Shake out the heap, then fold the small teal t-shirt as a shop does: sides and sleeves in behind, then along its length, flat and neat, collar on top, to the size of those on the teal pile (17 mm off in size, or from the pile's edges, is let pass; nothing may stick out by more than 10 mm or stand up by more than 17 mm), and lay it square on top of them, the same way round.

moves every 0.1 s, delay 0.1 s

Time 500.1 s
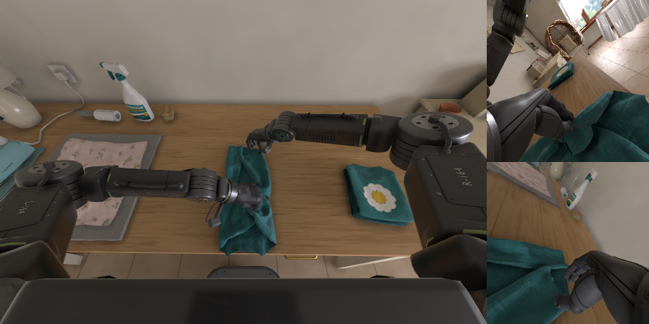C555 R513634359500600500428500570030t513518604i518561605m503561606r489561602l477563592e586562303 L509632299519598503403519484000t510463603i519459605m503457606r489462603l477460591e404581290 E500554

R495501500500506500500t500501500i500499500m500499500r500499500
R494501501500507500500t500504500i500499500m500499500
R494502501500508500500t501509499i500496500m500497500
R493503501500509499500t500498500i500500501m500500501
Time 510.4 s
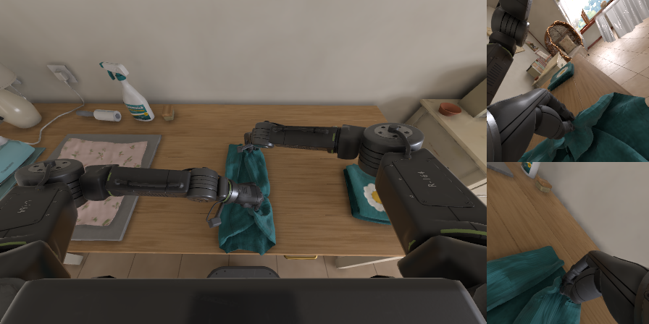C555 R507641364500600500471500596000t512535604i518543605m503541605r489538602l476540592e575571305 L509631299519598503403519484000t510463603i519459605m503457606r489462603l477460591e405581290 E500554

R511488506500502501500 L509487494500503503500
R513487506500503500500 L511486494500503503500
R515487506500503500500 L512486494500503503500
R516487506500503500500 L513487494500503503500
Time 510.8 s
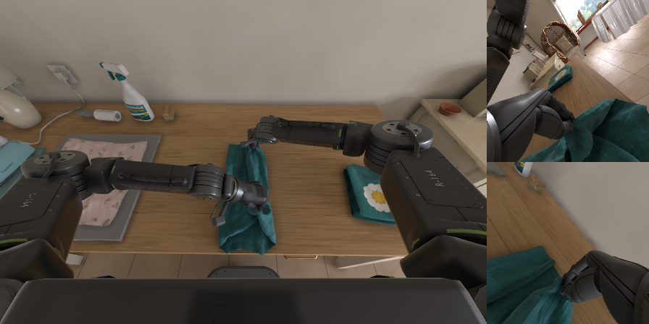C555 R510637366499600500473500596000t512535604i518543605m503541605r489538602l476540592e578569305 L512627297517599502402517487000t510463603i519459605m503457606r489462603l477460591e408578294 E500554

R517489505500503500500 L514488493500503503500
R517490504500503500500 L515489493500503503500i496520489
R517492504500503500500 L515490494500503502500
R517493503500503500500 L514491495500503502500
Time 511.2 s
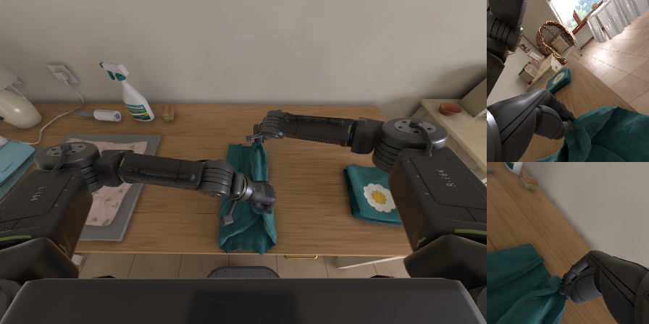C555 R516633368500600500477500597000t512535604i518543605m503541605r489538602l476540592e581567304 L517623295513599502401513491000t510463603i519459605m503457606r489462603l477460591e413576298 E500554

R514494502 L513493496500503502500
R512495501500502500500 L510495497
R508497500 L507496497
R504498500 L503498498
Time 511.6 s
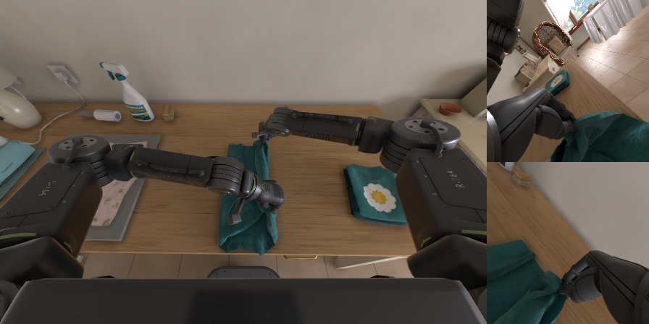C555 R521632369499600500480500598000t512535604i518543605m503541605r489538602l476540592e584566303 L521621294511599501401511494000t510463603i519459605m503457606r489462603l477460591e419575301 E500554

hold
hold
hold
hold
hold
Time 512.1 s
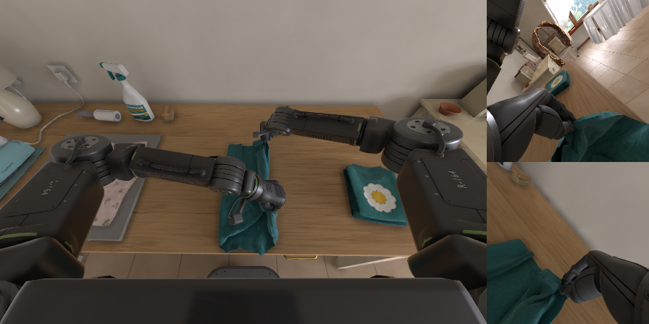C555 R522631369499600500480500598000t512535604i518543605m503541605r489538602l476540592e585565303 L521621294511599501401511494000t510463603i519459605m503457606r489462603l477460591e420575301 E500554

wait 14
R502500499 L503499499500500501500
R504500499 L506500499500500502500
R506500500 L510500499
R507500500 L512500499500500503500
R508501500500501499500 L514500499499500503500
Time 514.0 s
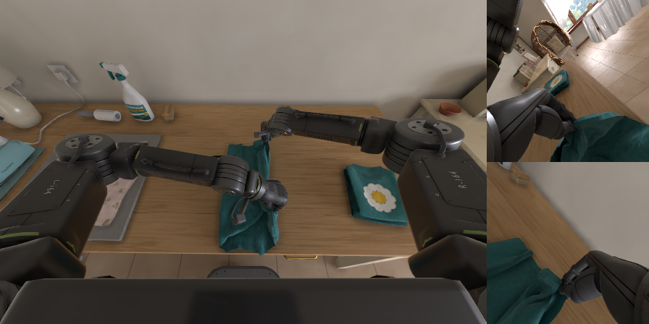C555 R523632369499600500480500598000t512535604i518543605m503541605r489538602l476540592e586565302 L523621294509600501401509494000t510463603i519459605m503457606r489462603l477460591e422575302 E500554

R509501500 L515500499499500503500
R510502501e503497499 L516501499500500503500
R510502501 L516502499500500503500
R510503501501500500500 L516503499500500503500
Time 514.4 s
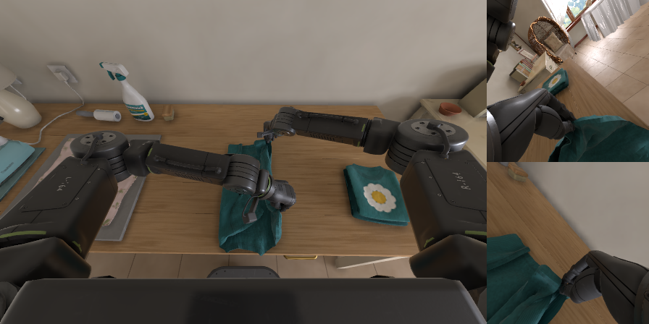C555 R525632370500600500481500598000t512535604i518543605m503541605r489538602l476540592e587565302 L528621294506600500400506494000t510463603i519459605m503457606r489462603l477460591e428575304 E500554

R510504500 L515504500500500503500
R509504500 L514505500500500503500
R507504500 L512506500
R506503500 L510506500500500502500
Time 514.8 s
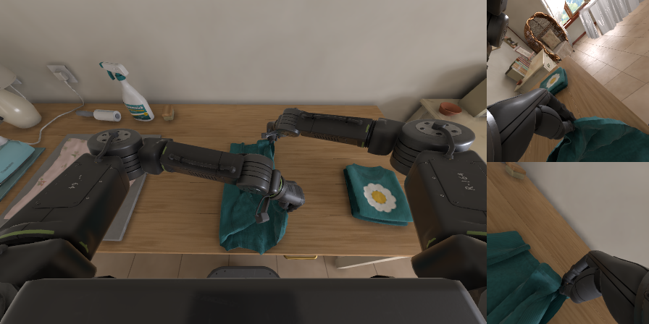C555 R529634371500600500481500598000t512535604i518543605m503541605r489538602l476540592e588565301 L533622294502600500400502494000t510463603i519459605m503457607r489462603l477460591e435575306 E500554

R505503500 L508505500
L505503500
hold
hold
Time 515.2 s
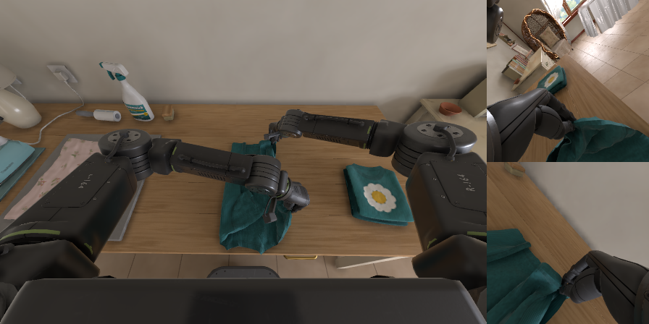C555 R531635371500600500481500598000t512535604i518543605m503541605r489538602l476540592e589566300 L536624295500600500400500494000t510463603i519459605m503457607r489462603l477460591e439576306 E500554

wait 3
L499499499
hold
L498499499
hold
hold
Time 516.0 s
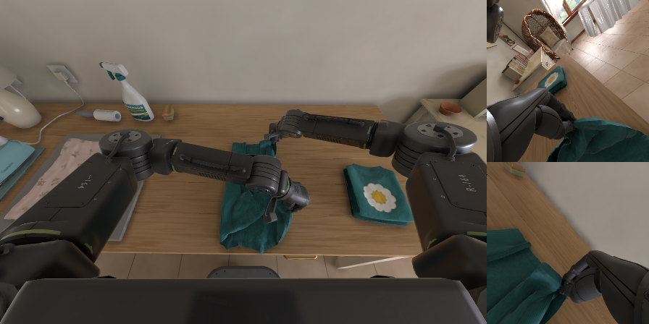C555 R531635371500600500481500598000t512535604i518543605m503541605r489538602l476540592e589566300 L536624295500600500400500494000t510463603i519459605m503457607r489462603l477460591e439576306 E500554

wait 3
R499500499 L498501499
R499502499 L496503499
R499503499 L494505499500500499500
R499504499 L493506498500500498500
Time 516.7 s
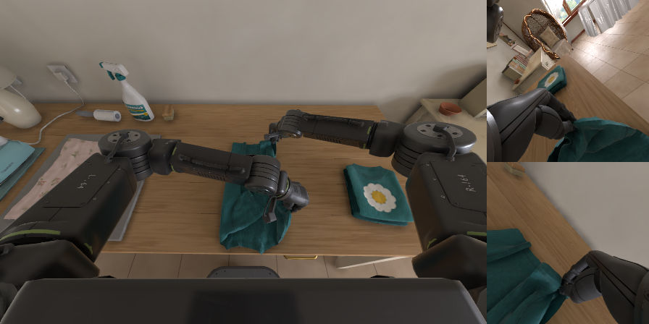C555 R531635371500600500481500598000t512535604i518543605m503541605r489538602l476540592e589566300 L535624295500600500400500494000t510463603i519459605m503457607r489462603l477460591e438576306 E500554

R499505499 L492506498501499497500
R499505499 L491506499
R499505499 L490505499501499497500
R498504500 L489504499
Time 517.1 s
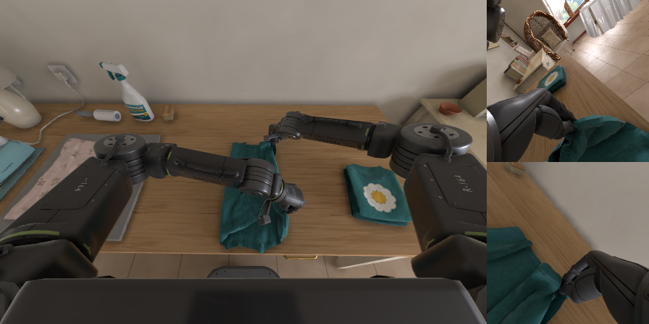C555 R531637371500600500481500598000t512535604i518543605m503541605r489538602l476540592e589567300 L533626295502600500400502493000t510463603i519459605m503457607r489462603l477460591e435578305 E500554

R498504500 L487502499500499497500
R497503500 L486501499500498497500
R497501500 L485500499500497496500e481501494
R496499500500501500500 L484500498500497497500
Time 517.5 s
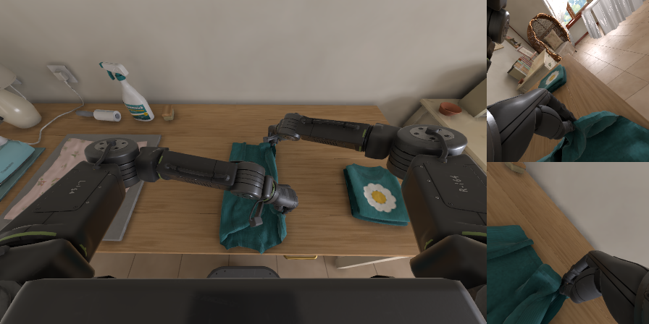C555 R530639371500600500481500598000t512535604i518543605m503541605r489538602l476540592e588568301 L529628295506600501401506492000t510463603i519459605m503457607r489462603l477460591e430580303 E500554

R495499499 L483500498501497497500
R494499499500502500500 L483500498501496497500
R493498499500502500500 L482500498501496496500
R492498500500502500500 L483500498500496496500
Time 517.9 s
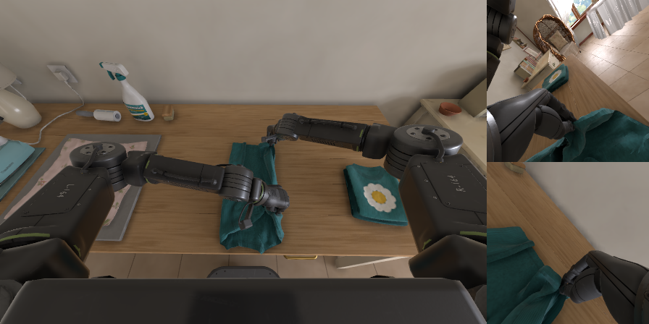C555 R529639371500600500482500598000t512535604i518543605m503541605r489538602l476540592e587568301 L524628295509600502401510488000t510463603i519459605m503457607r489462603l477460591e423580300 E500554

R491498500500502500500 L483501499500496496500
R490499500500502500500 L484501499500496497500
R491499499500502500500 L485501499501496497500
R492499499500502500500 L486502498501496497500
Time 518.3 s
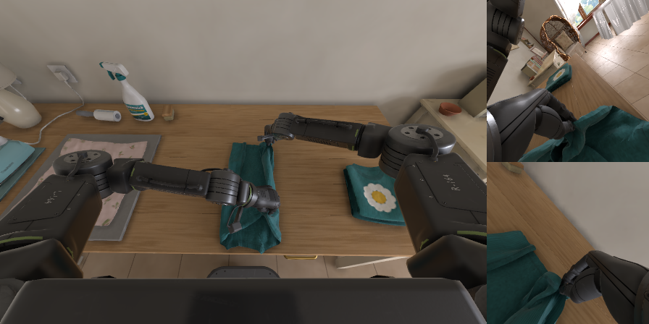C555 R527638372500600500484500599000t512535604i518543605m503541605r489538602l476540592e584569302 L519628295514599502402514484000t510463603i519459605m503457606r489462603l477460591e416582296 E500554

R493499499500502500500 L487503498501496497500
R493500499500502500500 L488503498501496497500
R494500500 L489503498501495497500
R494500500500502500500 L490504498501496497500
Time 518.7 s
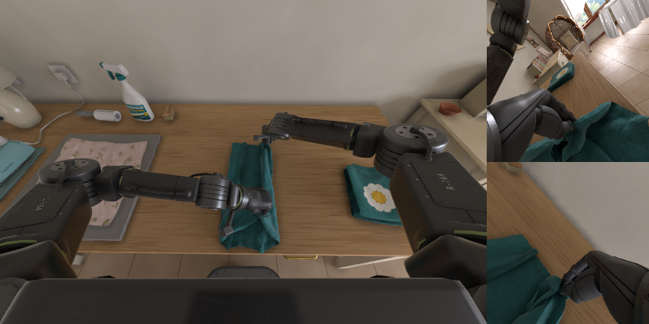C555 R524638372500600500486500599000t512535604i518543605m503541605r489538602l476540592e582569303 L515629294517598504404518479000t510463603i519459605m503457606r489462603l477460591e410584292 E500554

R494500499 L490504498501496498500
R494501499 L491505499501496498500
R495501499501501500500 L492504499500496498500
R495501499 L493504499500497498500
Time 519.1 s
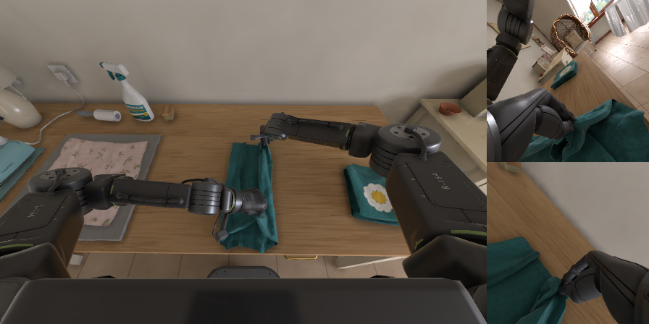C555 R522639372500600500488500599000t512535604i518543605m503541605r489538602l476540592e581570303 L511631294520598506406521475000t510463603i519459605m503457606r489462603l477460591e406586288 E500554

R496500499500502500500 L493504498500497498500
R496500499 L494503498501497498500
R496500499 L495503498
L496503499501498499500
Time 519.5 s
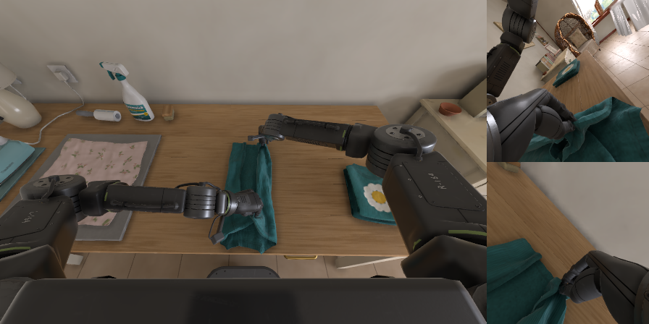C555 R520639372500600500490500599000t512535604i518543605m503541605r489538602l476540592e579570304 L509632294522597507407523471000t510463603i519459605m503457606r489462603l477460591e403588284 E500554

R498500499
Re497497502 L499501499500499499500
hold
hold
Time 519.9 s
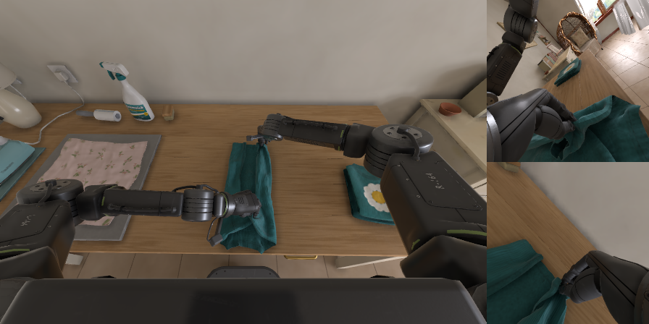C555 R519640372500600499490501599000t512535604i518543605m503541605r489538602l476540592e578571304 L508633294523597508408524470000t510463603i519459605m503457606r489462603l477460591e402589283 E500554

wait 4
R501499499
L501500499
hold
hold
hold
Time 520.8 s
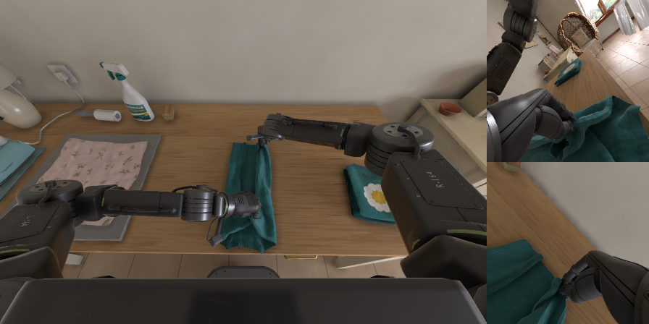C555 R520639372500600500490500599000t512535604i518543605m503541605r489538602l476540592e578570304 L508633294523597508408524469000t510463603i519459605m503457606r489462603l477460591e402589282 E500554

R499500499501501500500 L498500499500499500500
R498500500501502500500 L495501499501498499500
R496501500 L492503499501497498500
R495501500500502500500 L490504499501496498500
R493501500500503500500 L489505499501495498500
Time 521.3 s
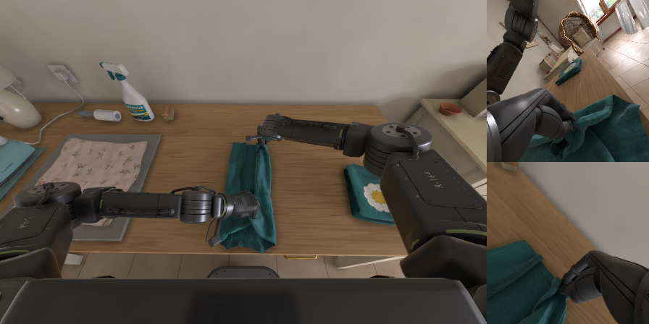C555 R519640372500600500491500600000t512535604i518543605m503541605r489538602l476540592e578570304 L507633294524597509409525468000t510463603i519459605m503457606r489462603l477460591e401589281 E500554

R493502500500503500500 L489505500501494497500
R493502500501504500500 L489506499502494497500
R493503500 L489507499502494497500
R492503500501503500500 L489508499502494497500
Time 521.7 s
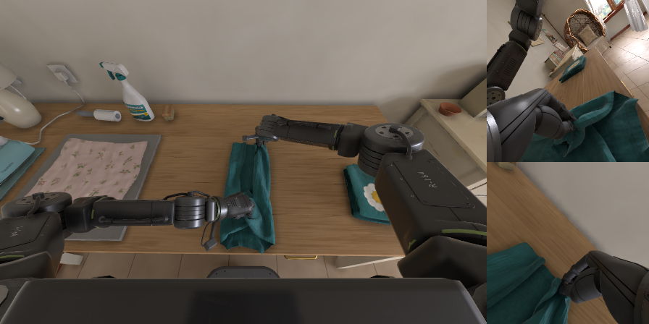C555 R517641373500600500495500600000t512535604i518543605m503541605r489538602l476540592e575571305 L503635294526596511412529463000t510463603i519459605m503457606r489462603l477460591e397591275 E500554

R492503500500503500500 L490508499501494497500
R494504500500503500500 L491508498501494497500
R494504499500503500500 L493507498501495498500
R495503499500503500500 L494506498501495498500
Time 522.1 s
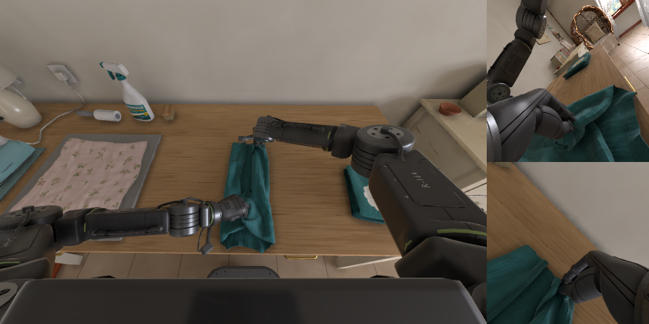C555 R514642373500600500498500600000t512535604i518543605m503541605r489538602l476540592e572572306 L500638294529595514415532457000t510463603i519459605m503457606r489462603l477460591e394593269 E500554

R496502499 L496505499501496499500
hold
hold
hold
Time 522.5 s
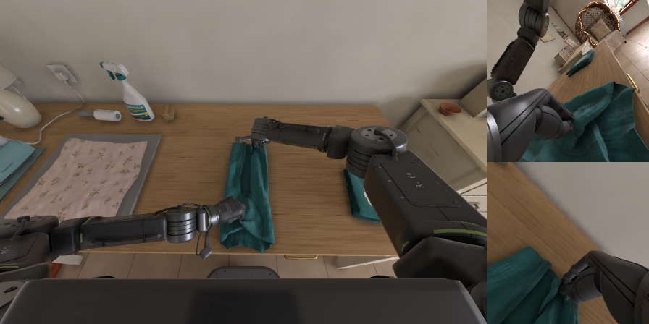C555 R513643373500600500501500600000t512535604i518543605m503541605r489538602l476540592e570573306 L498640294529594517418534454000t510463603i519459605m503457606r489462603l477460591e393595265 E500554

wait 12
R501501500 L499501499
R501502500 L499503499500500501500
R501503500 L498505499499500502500
R501504500 L497506498
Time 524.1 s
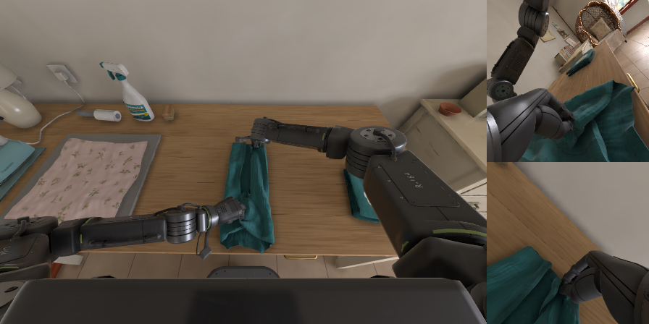C555 R513643373500600500501500600000t512535604i518543605m503541605r489538602l476540592e570574306 L498640294529594517418534454000t510463603i519459605m503457606r489462603l477460591e393595265 E500554

R501504500 L497505498498499502500
R501503500 L498505498499499502500
R501502500 L499503499499500502500
hold
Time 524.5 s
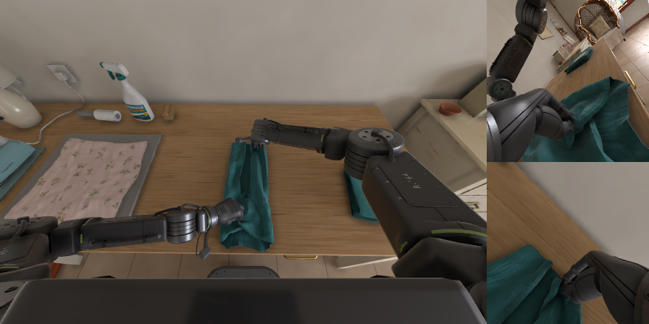C555 R513645374500600500501500600000t512535604i518543605m503541605r489538602l476540592e569574306 L497642294527595515418531453000t510463603i519459605m503457606r489462603l477460591e393595265 E500554

R501500499 L500500499
hold
hold
hold
hold
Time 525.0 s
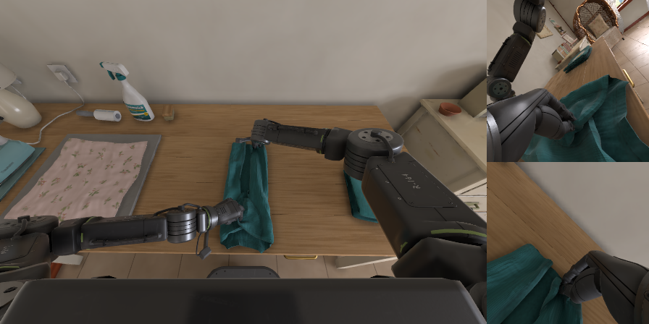C555 R513645374500600500501500600000t512535604i518543605m503541605r489538602l476540592e569575306 L497643294526595515417530453000t510463603i519459605m503457606r489462603l477460591e393594265 E500554

Rt505531481i498480490 Lt507469481m501512493r500499500
R500499500t504521489i499488495m501496497r500505500l499504500 L501499499t505479489i498511494m501506495r500495500l499496501
R500498500t501502498i500504500m500507500r499511500l499511501 L501498499t503500498i499495500m500494499r499488500l499490501
R500498500499500500500t500489500i499512500m500513500r500516500l500516500 Lt503513501i500492499m500489500r500486501l500483501
Rt500486501i499513500m500512500l501513500 L500498499t504516502i502486500m500489499r501491500l501487500
R501498500t500486502i498510499m500510500r501508500l501507499 Lt504516502i501487500m500492499r501492499l501493499
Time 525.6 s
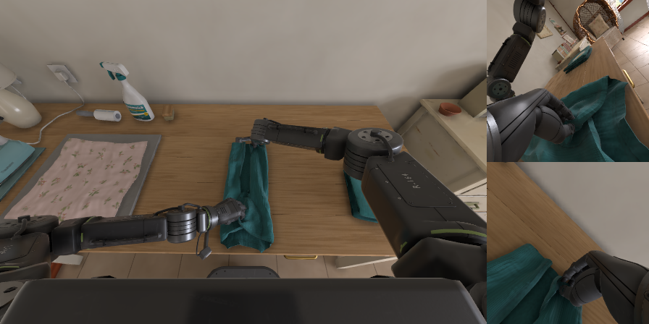C555 R513645374500600500501500600001t513534603i519548606m503548605r489549602l476550593e569575306 L497642294526595515417530453001t510465603i517454605m503450606r489451603l476450592e393594265 E500554

Rt500495501i499504499m500504500 L500498499t501506501i500493501m500497500
R501498500i499500500m500501500r500501500 Lt500501500i500499500l500499500
Ri500499500 Li500502500m500501500
Rt500501500 Lt499499500
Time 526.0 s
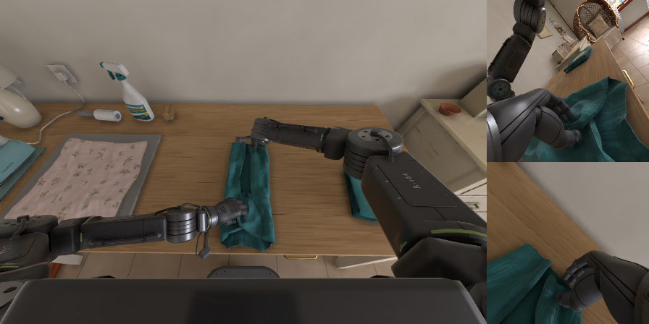C555 R513645374500600499501501600021t513522604i517556605m503556605r490556602l476557592e569574306 L497642294526595515417530453021t513478604i518444605m503444606r490444602l477442592e393594265 E500554

R500499499
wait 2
R501491499 L500494498
R501483500501499500500 L500489498e499493506
R502477500501498500500 L499483499
R503476499501496500500 L498480500499500501500
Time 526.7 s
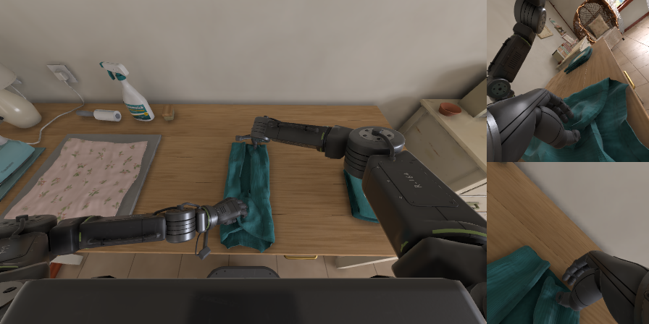C555 R513643374500600500500500600020t513523604i517556605m503556605r489556602l476557592e569573306 L497641294526595515417530453020t512477605i518445605m503444605r490444602l477442592e393593265 E500554

R505477498500492500500 L496479501499500502500
R507478498500489500500e517484499 L495479502498501503500
R509479497500486500500e518483499 L492479505498501504500
R512480496500485500500 L489480508498501504500
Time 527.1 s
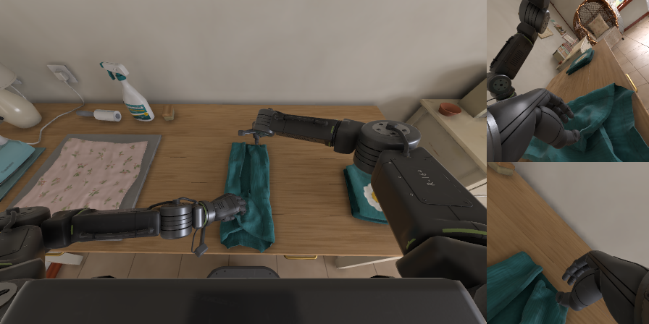C555 R514635374500600500493500600020t513523604i517556605m503556605r489556602l476557592e574569306 L495634294524596514416528453020t512477605i518445605m503444605r490444602l477442592e391589268 E500554

R514481495500484500500 L486480512498502504500
R517483493500484501500 L483482515498502504500
R519486492500484501500 L480484517497502505500
R521489491500485500500 L479486519497501505500
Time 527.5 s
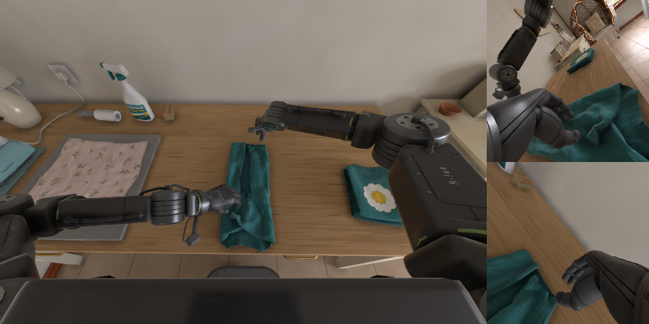C555 R518630373500600500478500597020t513523604i517556605m503556605r489556602l476557592e581564305 L492628297521597511415524454020t512477605i518445605m503444605r490444602l477442592e388581271 E500554

R521491491500486500500 L479489520498501504500
R520494490500488500500 L479491520498501504500
R518496491500490500500 L481494518
R515498492500492500500 L483496515499501503500
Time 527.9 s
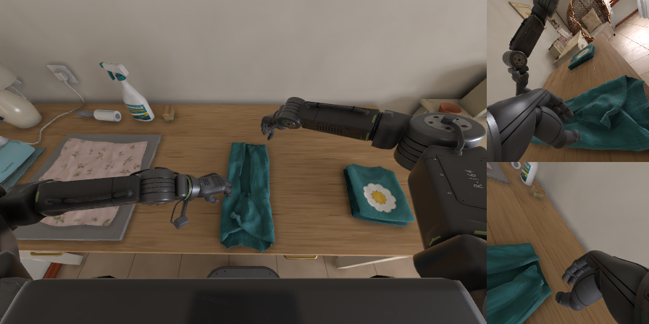C555 R525626370500600501460499591020t513523604i517556605m503556605r489556602l476557592e590561301 L483624304515599508413517455020t512477605i518445605m503444605r490444602l477442592e385573272 E500554

R510499494500494500500 L489498509
hold
hold
R501499499
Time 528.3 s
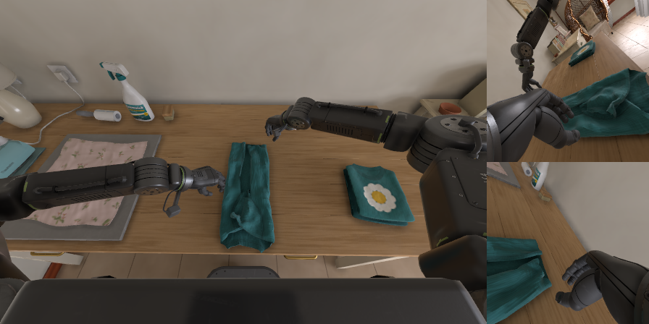C555 R529626369500600501453499588020t513523604i517556605m503556605r489556602l476557592e594561299 L479623308513599507412515455020t512477605i518445605m503444605r490444602l477442592e383569271 E500554

hold
L501499499
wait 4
L501499500
L501499501 B498500500
L500500504 B496500500
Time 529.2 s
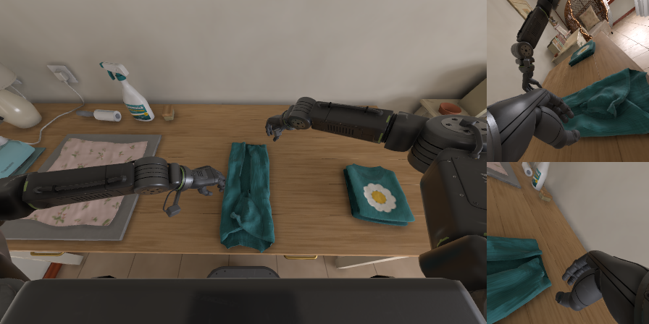C555 R529625369500600501452499588020t513523604i517556605m503556605r489556602l476557592e594561299 L479623309513599507412514455020t512477605i518445605m503444605r490444602l477442592e383569272 E500554

L499500506 B493499500
L499499508 B491499499
L499499511 B489499499
L499499513 B488499499
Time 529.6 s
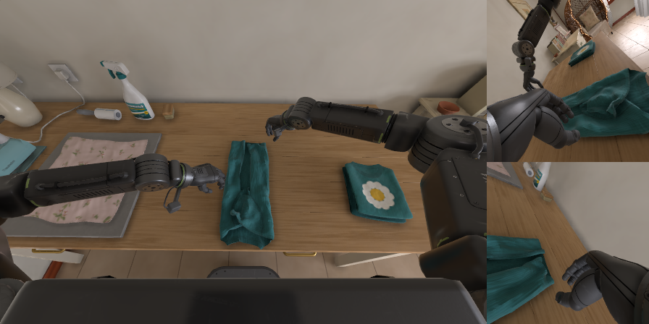C555 R529625368500600501452499588020t513523604i517556605m503556605r489556602l476557592e594561299 L479623311513599507412514455020t512477605i518445605m503444605r490444602l477442592e384568273 E500554

L498500516 B486499499
L498500518 B485499499
L498499519 B484499499
L498499519 B484498499
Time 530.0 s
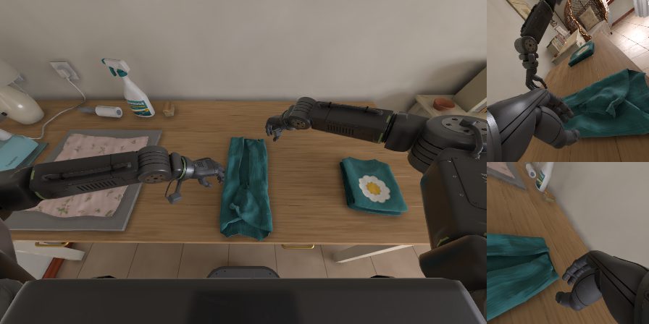C555 R529625368500600501452499588020t513523604i517556605m503556605r489556602l476557592e594561299 L478623317513599506412514455020t512477605i518445605m503444605r490444602l477442592e385568275 E500554

L498499519 B484498499
L499499519e506496510 B484499499
L498500520e506496510 B484499499
L497500519500499500500e506495510 B485499499
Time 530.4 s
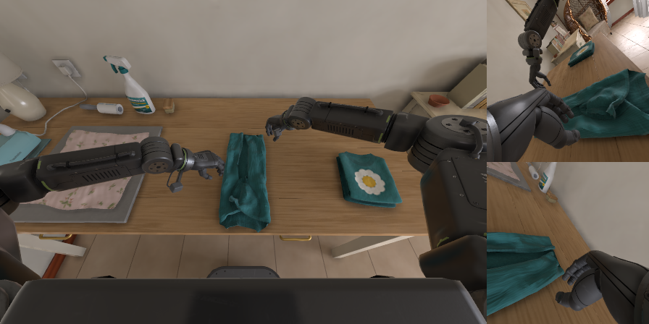C555 R529626369500600501452499588020t513523604i517556605m503556605r489556602l476557592e594561300 L477623323513599506412514455020t512477605i518445605m503444605r490444602l477442592e386567278 E500554

L498499517 B486499499
L499499515 B487499499
L499499514 B489499499
L499499512 B491499500
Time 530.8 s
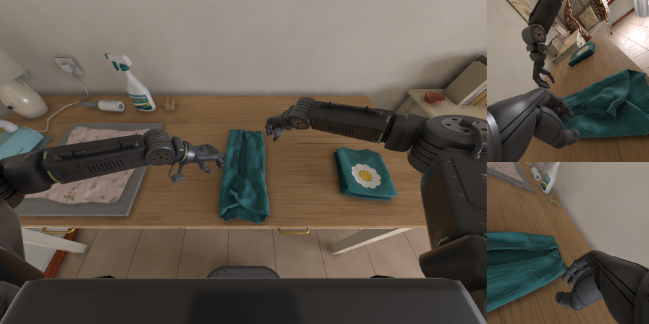C555 R529625369500600501452499588020t513523604i517556605m503556605r489556602l476557592e594561299 L477623330513599506412514455020t512477605i518445605m503444605r490444602l477442592e388566280 E500554

L499500509 B493499500
L499500506 B495499500
hold
L500499501
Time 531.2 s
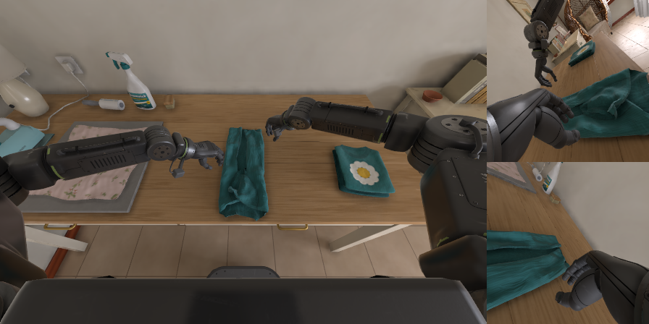C555 R529625369500600501452499588020t513523604i517556605m503556605r489556602l476557592e594561299 L476623333513599506412514455020t512477605i518445605m503444605r490444602l477442592e389565281 E500554

hold
hold
hold
hold
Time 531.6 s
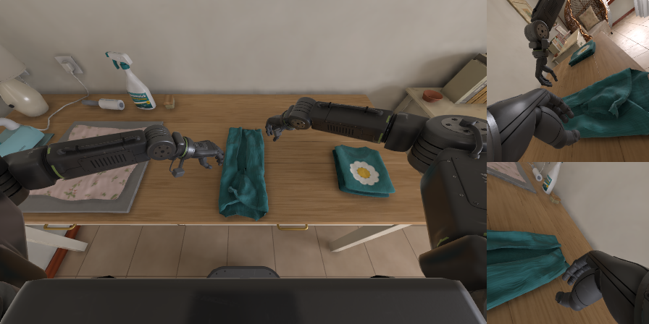C555 R529626368500600501452499588020t513523604i517556605m503556605r489556602l476557592e594561298 L476623333513599506412514455020t512477605i518445605m503444605r490444602l477442592e389565281 E500554

L505500498500501500500t500505500i500494500m500494500r500495500l500494500
L509500498500503500500t500511500i500488500m500489500r500489500l500489500
L514501498500505500500t500516500i500484500m500485500r500485500l500485500
L517502498500506499500t500517500i500483500m500483500r500483500l500484498
